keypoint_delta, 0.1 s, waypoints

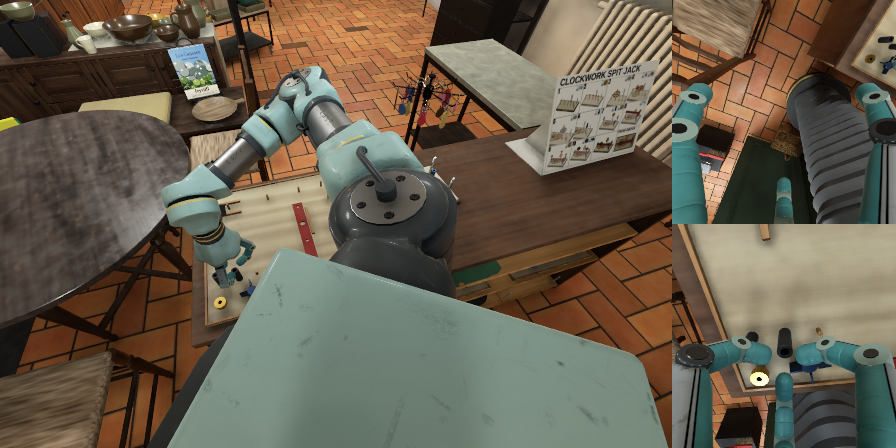R -245 588 306, -1 100 0, 94 0 -35, 26, tips 0 -22 133, 18 10 132, -18 11 133. L -455 278 21, 0 100 0, 32 0 95, 142, tips 0 82 147, 71 -41 147, -71 -41 147. Base. Head -71 53. Camera 653, 0 80 60, 100 0 0

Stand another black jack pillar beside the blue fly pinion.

R500530501505500498497500501t500500500i499499500m501499499 L500500500500500500500500500 E502500
